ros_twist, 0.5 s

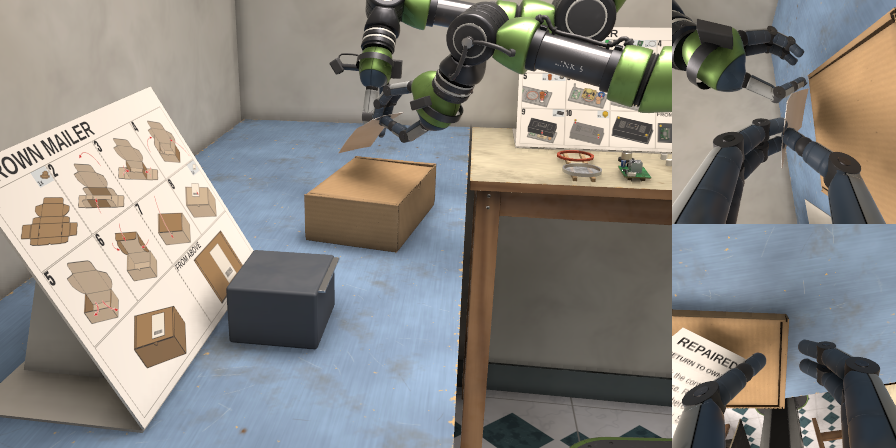R 627 -208 931, 4 -4 -100, -18 -98 4, 35, tips 0 -28 146, 12 24 147, -12 24 147. L 606 -82 986, 64 -67 -37, -26 26 -93, 0, tips 0 6 144, 12 -5 146, -12 -5 146. Base. Camera 627 1124 1252, 5 -93 -35, -100 -5 -1

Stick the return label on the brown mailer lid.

right_twist: {linear: {x: -0.021, y: -0.020, z: 0.013}, angular: {x: 0.00, y: -0.01, z: 0.11}}
right_gripper: {position: 0.032}
right_thumb: {thumb_x: 0.000, thumb_y: 0.002, thumb_z: -0.001}
right_index: {index_x: 0.000, index_y: 0.000, index_z: 0.000}
right_middle: {middle_x: 0.000, middle_y: 0.000, middle_z: 0.000}
left_twist: {linear: {x: -0.011, y: -0.014, z: 0.000}, angular: {x: 0.00, y: 0.01, z: 0.48}}
left_gripper: {position: 0.000}
left_thumb: {thumb_x: 0.000, thumb_y: 0.000, thumb_z: 0.000}
left_index: {index_x: 0.000, index_y: 0.000, index_z: 0.000}
left_middle: {middle_x: 0.000, middle_y: 0.000, middle_z: 0.000}
cmd_vel: {linear: {x: 0.000, y: 0.000}, angular: {z: 0.000}}
